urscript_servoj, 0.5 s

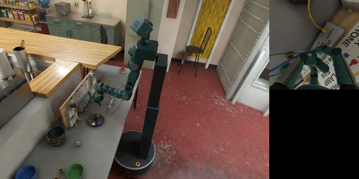R joints 7 4 97 1 -99 -5, 496 -38 92, 66 -1 -75, 75 -3 66, 20, tips 0 29 103, 11 6 148, -12 7 148. Torso joints 754. Base. Camera -64 1150 1269, 9 -79 -61, -98 -18 8
servoj([0.1181, 0.0620, 1.6874, 0.0135, -1.7314, -0.0910])
rq_move(220)
set_thumb([0.000, 0.029, 0.103])
set_index([0.011, 0.006, 0.148])
set_middle([-0.012, 0.007, 0.148])
set_torso([0.754])
set_base([0.000, 0.000, 0.0000])

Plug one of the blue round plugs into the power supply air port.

servoj([0.1076, 0.0635, 1.6577, -0.0003, -1.7016, -0.0836])
rq_move(246)
set_index([-0.002, -0.001, 0.140])
set_middle([0.001, -0.001, 0.140])
set_base([0.000, 0.000, 0.0005])
